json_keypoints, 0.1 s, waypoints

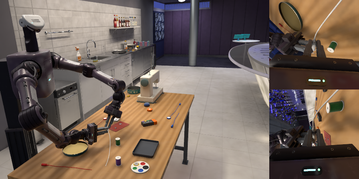R 468 -145 899, 86 50 -12, -12 -3 -99, 13. L 478 -103 905, -41 -50 -76, 85 11 -52, 13. Base. Camera 541 -1390 1531, 9 95 -29, 99 -10 -3
{"right": {"points": [365.1, -205.8, 912.9, 469.8, -145.0, 915.1, 465.9, -145.9, 882.5]}, "left": {"points": [526.6, -43.1, 997.0, 491.6, -101.6, 896.9, 463.9, -105.1, 914.0]}, "base": [0.0, 0.0, 0.000]}

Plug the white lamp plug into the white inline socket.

{"right": {"points": [364.4, -200.2, 913.5, 467.2, -137.5, 909.8, 464.8, -137.9, 890.0]}, "left": {"points": [526.7, -48.0, 996.8, 486.2, -108.6, 900.9, 469.1, -110.5, 911.5]}, "base": [0.1, -0.6, 0.000]}
